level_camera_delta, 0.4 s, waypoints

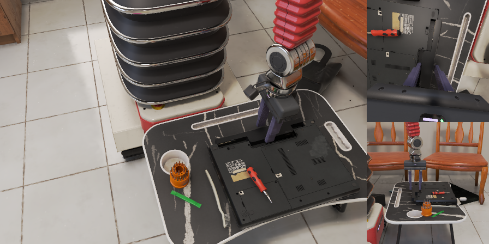R 224 719 519, 0 100 0, -29 0 96, 46. Camera 1023, -1 79 61, 100 1 0

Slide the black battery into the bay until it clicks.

R492485522
